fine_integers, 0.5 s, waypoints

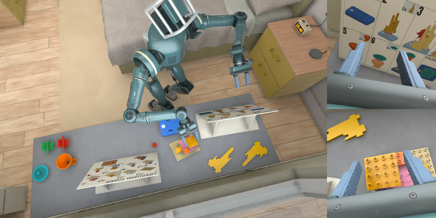R 548 -338 132, 68 -25 -69, -34 -94 0, 71. L 553 114 260, 71 -41 -57, -50 -87 1, 55. Base. Camera 585 -601 1256, -26 25 -93, 73 69 -2
54754,-33763,13219,27252,-4843,11712,7075,55285,11411,25973,25015,-6614,12994,5469,0,0,0

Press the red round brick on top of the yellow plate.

55314,-36766,14624,27952,-3382,11695,5375,55309,11406,25939,25017,-6612,12990,5469,-1,0,0
